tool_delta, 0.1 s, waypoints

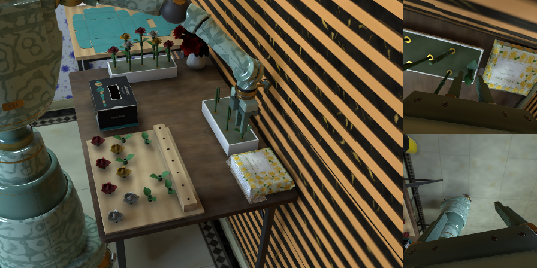R -632 757 746, 0 100 0, -83 0 -55, 110. L 165 933 1221, -2 100 -1, 33 0 -94, 30. Base. Camera 1040, 2 62 78, 100 -4 0

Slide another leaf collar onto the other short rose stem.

R501500499 L490504472500500500500 B500500500
